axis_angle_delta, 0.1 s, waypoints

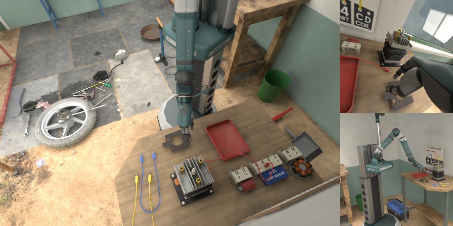R 438 375 913, -8 24 -97, 91 41 3, 13, tips 15 27 125, 16 66 125, 6 44 74. Base. Camera 760 624 1631, -38 -43 -82, -71 71 -5

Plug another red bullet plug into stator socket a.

position: 3.4 3.1 -3.0; rotation: 0.55 0.36 -0.75 5.3; gripper: 1.3; thumb: 0.0 0.0 0.0; index: 0.0 0.0 0.0; middle: 0.0 0.0 0.0
base: 0.0 0.0 0.0
